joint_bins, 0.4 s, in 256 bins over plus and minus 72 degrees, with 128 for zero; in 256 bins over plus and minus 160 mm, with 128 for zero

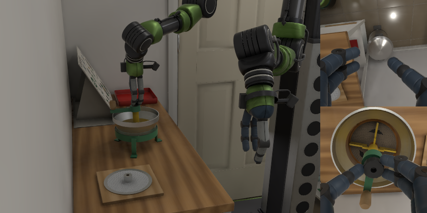R joints -38 46 36 -33 -105 -58, 585 104 178, 0 1 -100, -6 100 1, 22, tips 0 -21 144, 12 17 146, -12 18 146. L joints 47 9 101 -21 -75 -148, 388 610 208, 0 0 -100, 17 98 0, 39, tips 0 29 146, 12 -28 147, -12 -27 147. Torso joints 774. Base. Camera 737 1267 569, -19 -92 -34, -98 20 -1

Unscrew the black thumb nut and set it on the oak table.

127 106 167 124 164 56 14 128 128 128 128 128 128 128 128 128 128 128 128 128 128 128 81 128 128 128 128 128 128 128 128 128 128 128 128 128
